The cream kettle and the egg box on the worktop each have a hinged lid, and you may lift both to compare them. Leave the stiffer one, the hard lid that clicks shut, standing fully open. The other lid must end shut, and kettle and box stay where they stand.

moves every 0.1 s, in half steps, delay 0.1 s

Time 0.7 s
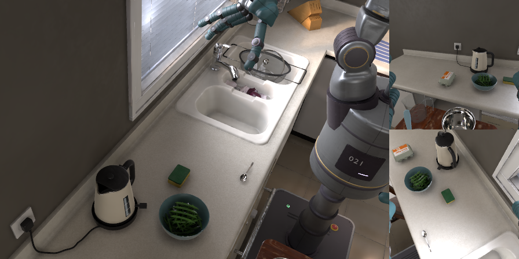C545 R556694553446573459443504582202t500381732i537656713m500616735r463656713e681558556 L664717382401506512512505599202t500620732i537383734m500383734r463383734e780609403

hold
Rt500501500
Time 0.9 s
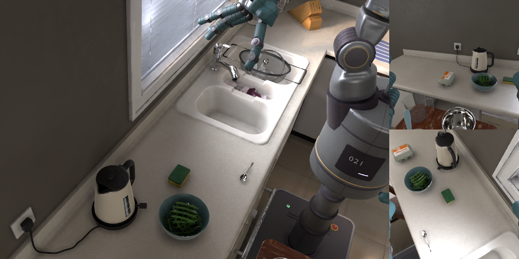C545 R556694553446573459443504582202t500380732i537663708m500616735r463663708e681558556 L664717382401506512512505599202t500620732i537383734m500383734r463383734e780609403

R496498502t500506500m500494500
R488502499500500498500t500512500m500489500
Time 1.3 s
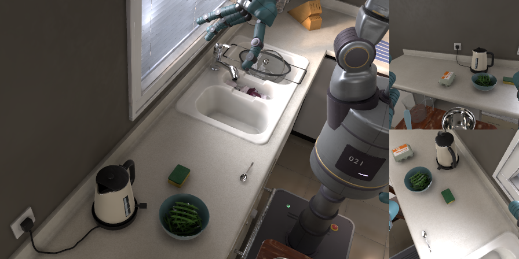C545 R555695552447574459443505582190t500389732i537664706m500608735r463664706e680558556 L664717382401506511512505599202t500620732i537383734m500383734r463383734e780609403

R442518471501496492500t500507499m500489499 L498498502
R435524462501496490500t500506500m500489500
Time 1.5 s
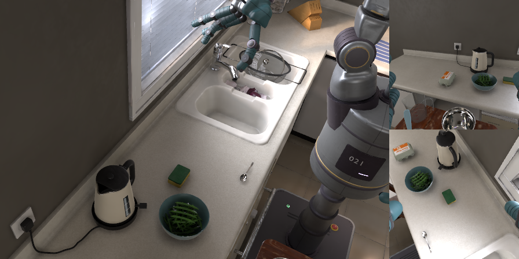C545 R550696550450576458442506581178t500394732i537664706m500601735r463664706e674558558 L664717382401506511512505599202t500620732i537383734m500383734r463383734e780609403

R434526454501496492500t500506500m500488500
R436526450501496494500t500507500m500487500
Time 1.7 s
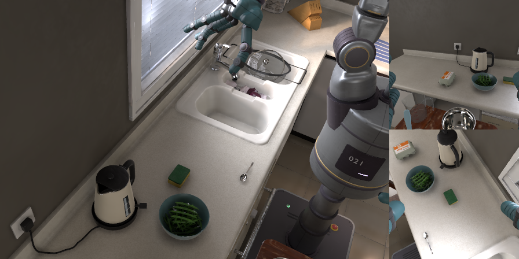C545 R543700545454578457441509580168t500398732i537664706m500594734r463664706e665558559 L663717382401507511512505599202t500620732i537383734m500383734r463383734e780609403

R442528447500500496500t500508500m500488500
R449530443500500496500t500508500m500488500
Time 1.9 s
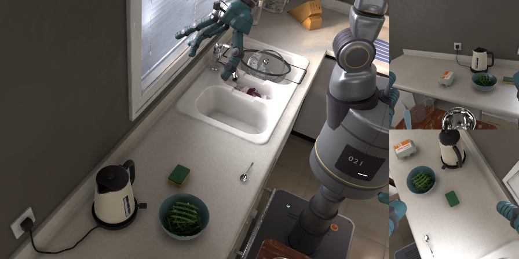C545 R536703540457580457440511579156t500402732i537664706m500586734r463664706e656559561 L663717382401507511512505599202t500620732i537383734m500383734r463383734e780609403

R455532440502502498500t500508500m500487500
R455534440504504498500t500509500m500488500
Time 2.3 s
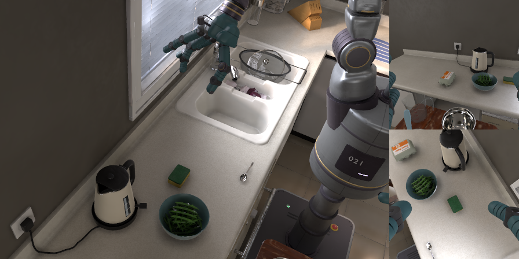C545 R526711527460582459441511580132t500411732i537664706m500571734r463664706e642561562 L663717382401507511512505599202t500620732i537383734m500383734r463383734e780609403

R463538439508510503500t500510499m500488500
R463538439507512507500t500511499m500488500
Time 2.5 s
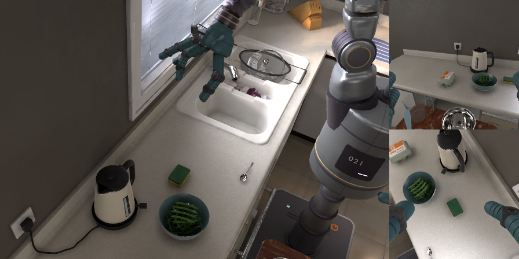C545 R522715521459583463444510582120t500416732i537664706m500564734r463664706e636562562 L663717382401507511512505599202t500620732i537383734m500383734r463383734e780608403

R461536438507514509500t500511500m500488500
R459534438507516511500t500511500m500488497
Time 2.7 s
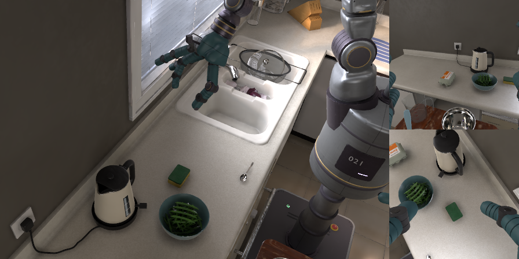C545 R517720515457584467447506585107t500422731i537664706m500557734r463664706e630564562 L663717382401507511512505599202t500620732i537383734m500383734r463383734e780608403

R453530442507516513500t500510500m500488490
R451528440505514514500t500512500m500489485
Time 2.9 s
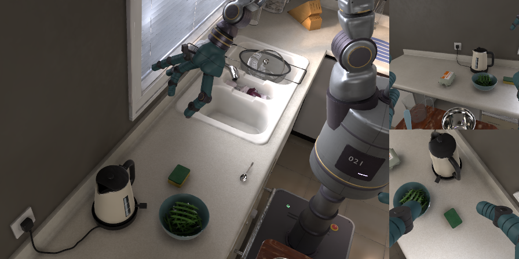C545 R513725509452583472452502588093t500429732i537664706m500549733r463664706e623566561 L663717382401507511512505599202t500620732i537383734m500383734r463383734e780608403

R447522439503512516500t500512500m500488480
R445522441498510518500t500512500m500496490
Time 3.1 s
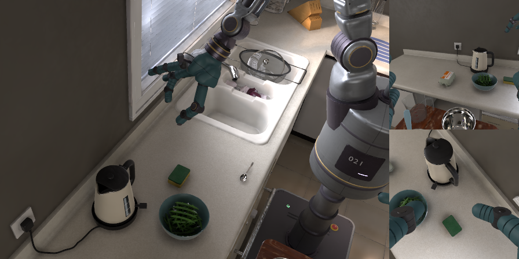C545 R507729503448582476456498590078t500435732i537664706m500541722r463664706e615569560 L663717382401507511512505599202t500620732i537383734m500383734r463383734e780608403

R445528443497510516500t500512500m500497492e414550493
R446534445495508514500t500512494m500498497e410556494
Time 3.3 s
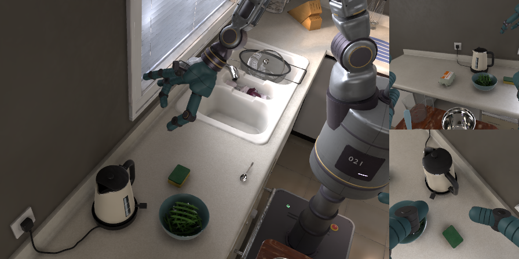C545 R501731497442579478460496591067t500442732i537664706m500537714r463664706e607573558 L663717382401507511512505599202t500620732i537383734m500383734r463383734e780608403

R448538447495506514500t500512487
R450540450493504515500t500511483
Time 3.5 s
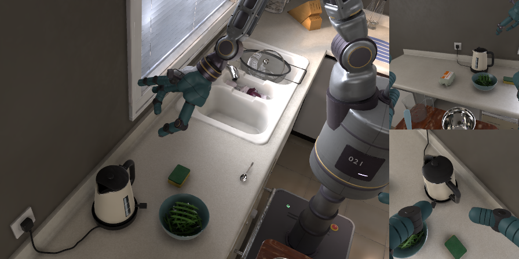C545 R495736491439576479463496593058t500449729i537664706m500535711r463664706e599578557 L663717382401507511512505599202t500620732i537383734m500383734r463383734e780608404

R452544452493504515500t500511481
R454548454491504515500t500510496i500496503m500493497r500496503
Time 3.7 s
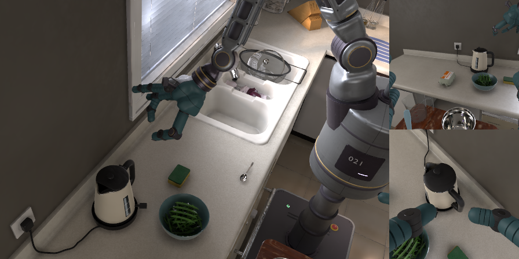C545 R490740486435573478464496593049t500457718i537664706m500535711r463664706e590585556 L663717382401507511512505599202t500620732i537383734m500383734r463383734e780608403

R454548454490502517500t500497502i500499500m500500499r500499500
R453548458490502517500t500498498i500501499m500501500r500501499
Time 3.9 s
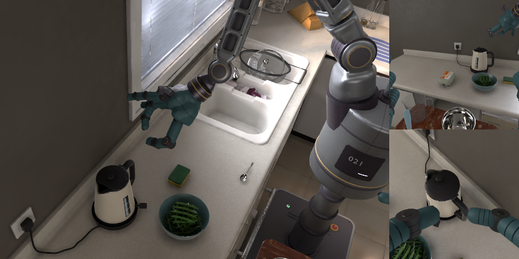C545 R484745480432570478466497594040t500463713i537662708m500532710r463662708e582592555 L663717382401507511512505599202t500620732i537383734m500383734r463383734e780608403

R451548458491500515500t500499494
R449546458493498513500t500502495m500501501e432592494
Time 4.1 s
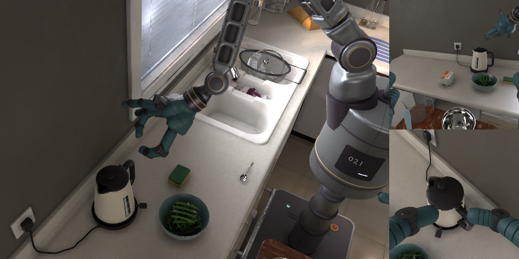C545 R479751476428565476467498594044t500461712i537664707m500534710r463664707e574600554 L663717382401507511512505599202t500620732i537383734m500383734r463383734e780608403

R451546464493498509500t500503501i500495505m500492497r500495505
R455544468493498507500t500501500i500500501m500501500r500500501
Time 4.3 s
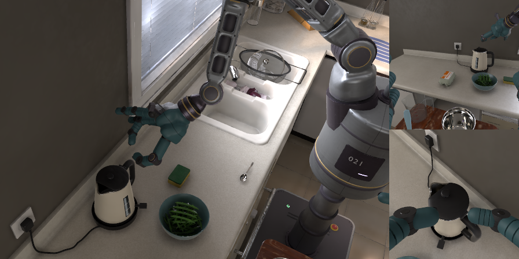C545 R473756471426562475466498594044t500462708i537664706m500534710r463664706e568609553 L663717382401507511512505599202t500620732i537383734m500383734r463383734e780608404

R462538475 L504496502
R471532483497498506500t500500498
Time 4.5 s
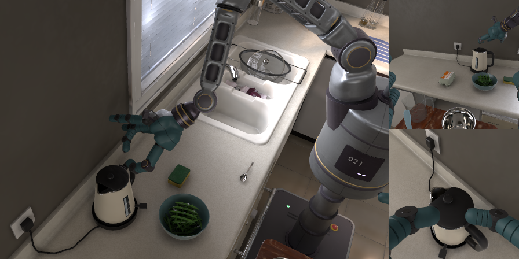C545 R468761468425561473466500594040t500463709i537663708m500531709r463663708e563616552 L663717382401507511512505599202t500620732i537383734m500383734r463383734e780608404

R481522490m500502501
R490512495
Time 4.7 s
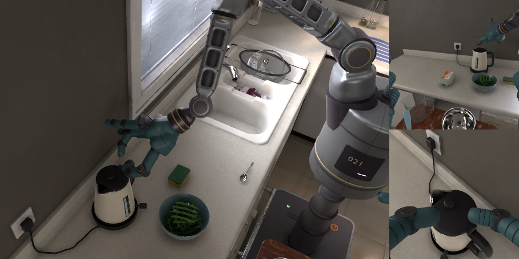C545 R465764466425560472465500594043t500463708i537664707m500534710r463664707e560622551 L663717382401507511512505599202t500620732i537383734m500383734r463383734e781608404

R496502500
hold
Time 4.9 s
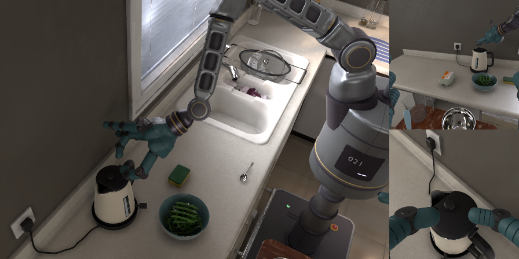C545 R464766465424559472465500594043t500463708i537663707m500535711r463663707e558624551 L663717382401507511512505599202t500620732i537383734m500383734r463383734e781608404

R502496502
hold
hold
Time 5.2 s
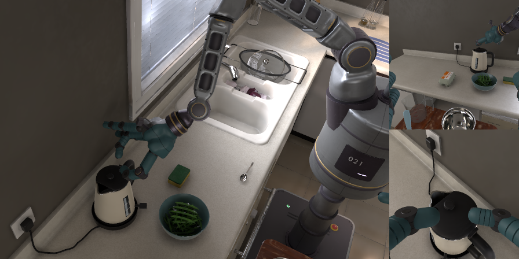C545 R464766465424559472465500594043t500463708i537663707m500535711r463663707e558625551 L663717382401507511512505599202t500620732i537383734m500383734r463383734e781608404

hold
R504494502
R506490503
R506490503
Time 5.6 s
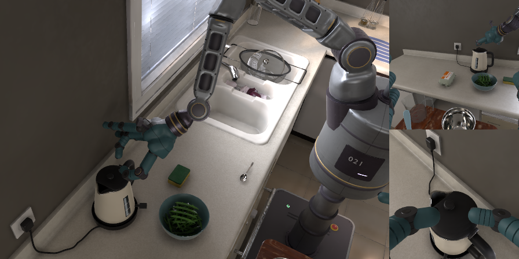C545 R464766465424559472465500594043t500463708i537663707m500535711r463663707e558625551 L663717382401507512512505599202t500620732i537383734m500383734r463383734e781608404

hold
hold
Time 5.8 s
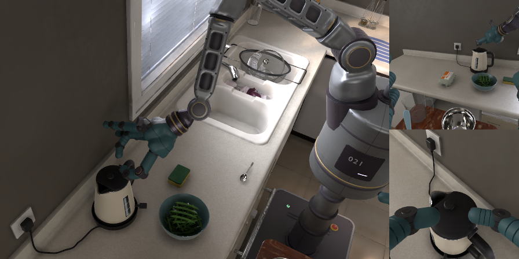C545 R464765465424559472465500594043t500463708i537663707m500535711r463663707e558624551 L663717382401507512512505599202t500620732i537383734m500383734r463383734e780608404

hold
R498502496498500502500
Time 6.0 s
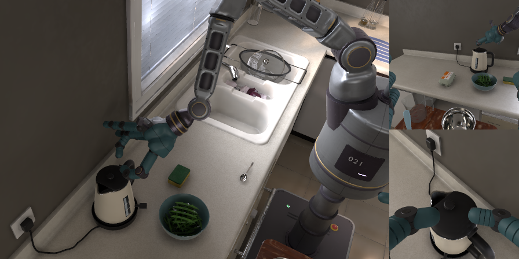C545 R464765465424559472465500594043t500463708i537663707m500535711r463663707e558624551 L663717382401507511512505599202t500620732i537383734m500383734r463383734e781608404

R491512491498500504500
R481524484497500508500
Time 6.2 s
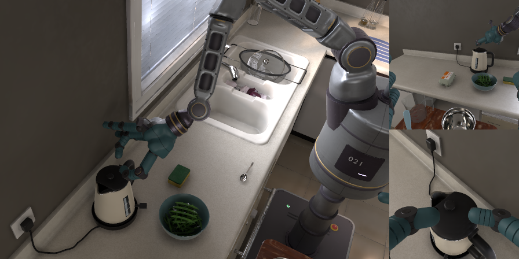C545 R464766465424558472465500594043t500463708i537663707m500535711r463663707e558625551 L663717382401507512512505599202t500620732i537383734m500383734r463383734e780608404

R476534480495500510500
R477540482495500512500
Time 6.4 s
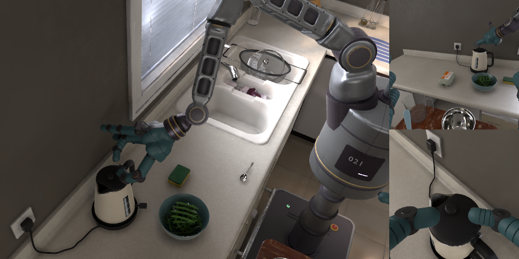C545 R461769463422556471465500594043t500463708i537663707m500535711r463663707e556629550 L663717382401507511512505599202t500620732i537383734m500383734r463383734e781608404

R479542486495500512500
R485536489495500510500
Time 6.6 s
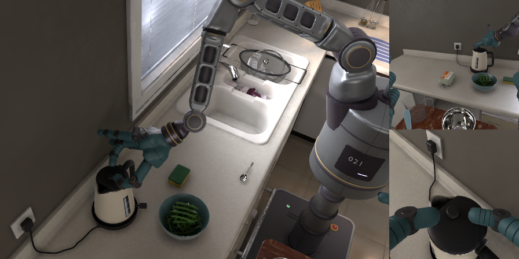C545 R458774461421553471465500594043t500463708i537663707m500535711r463663707e553636549 L663717382401507511512505599202t500620732i537383734m500383734r463383734e780608404

R491528493
R496516498
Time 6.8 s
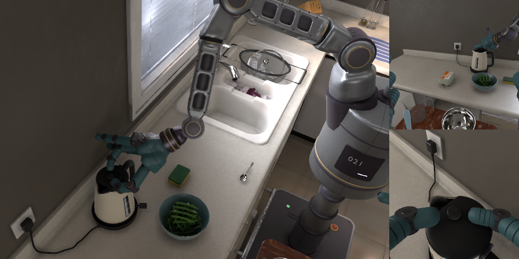C545 R456778460419550470465501594043t500463708i537663707m500535711r463663707e551643549 L663717382401507511512505599202t500620732i537383734m500383734r463383734e780608404

R502508500
R504502500
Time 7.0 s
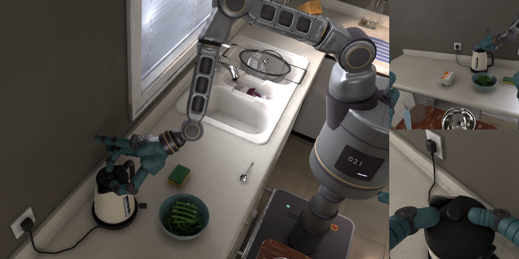C545 R455779459419550470465500594043t500463708i537663707m500534710r463663707e550646548 L663717382401507511512505599202t500620732i537383734m500383734r463383734e781608404

R504502500500500500500
hold
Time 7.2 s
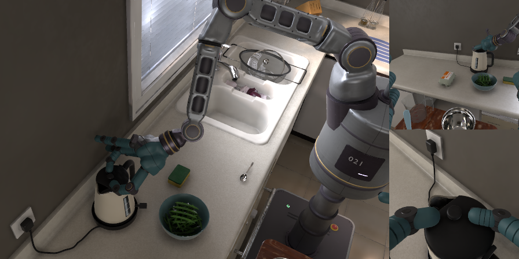C545 R455779459419550470465500594043t500463708i537663707m500535710r463663707e550646548 L663717382401507511512505599202t500620732i537383734m500383734r463383734e781608404

hold
Rt500506500m500495501
R504502500
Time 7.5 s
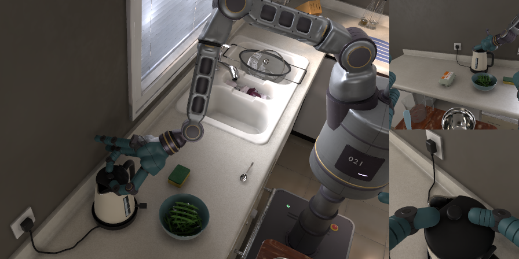C545 R455779459419550470465500594043t500463708i537663707m500535710r463663707e550646548 L663717382401506511512505599202t500620732i537383734m500383734r463383734e780608403

hold
Rt500503500m500495500
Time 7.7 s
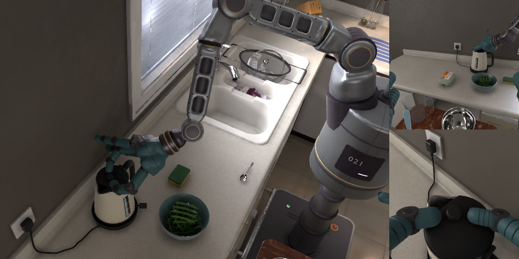C545 R455779459418550470465500594038t500467708i537663707m500533711r463663707e550646548 L663717382401506512512505599202t500620732i537383734m500383734r463383734e780608403

Rt500502500m500495500
Rt500502500m500495500
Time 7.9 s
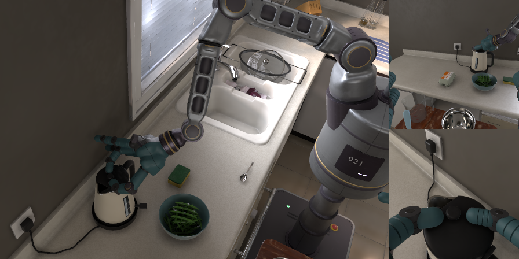C545 R455779460418550470465500594034t500469708i537663707m500531711r463663707e550646548 L663717382401507512512505599202t500620732i537383734m500383734r463383734e780608403

Rt500503500m500495500
Rt500503500m500495500
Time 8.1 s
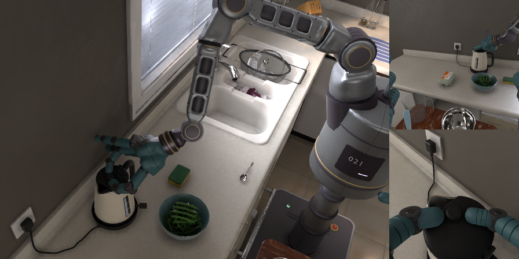C545 R455779459418550470465500594031t500470708i537663707m500529711r463663707e550646548 L663717382401507511512505599202t500620732i537383734m500383734r463383734e780608403

Rt500504500m500495500
Rm500495500
Rt500503500m500495500
Rt500499500m500495500
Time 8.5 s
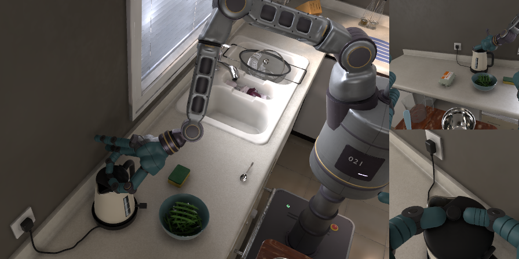C545 R455779459418550470465500594025t500473708i537663707m500526711r463663707e550646548 L663717382401507511512505599202t500620732i537383734m500383734r463383734e780608403

Rm500495500
Rt500498499m500494499
hold
Rm500494500
